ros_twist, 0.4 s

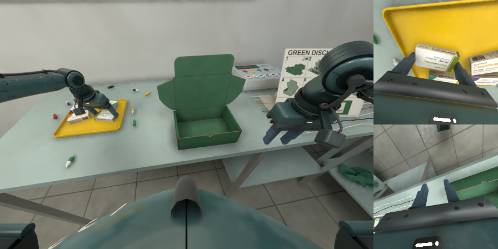R 333 -253 147, 10 0 -100, 1 100 0, 40. L 580 389 27, 24 -4 -97, 13 99 -1, 94. Base. Head 0 46. Camera 110 0 438, 70 0 -72, 0 -100 0

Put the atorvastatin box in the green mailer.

right_twist: {linear: {x: 0.000, y: 0.000, z: 0.000}, angular: {x: 0.00, y: 0.00, z: 0.00}}
right_gripper: {position: 0.040}
left_twist: {linear: {x: -0.017, y: -0.027, z: 0.168}, angular: {x: 0.02, y: 0.00, z: 0.02}}
left_gripper: {position: 0.091}
cmd_vel: {linear: {x: 0.000, y: 0.000}, angular: {z: 0.000}}
head: {pan: 0.00, tilt: 0.00}
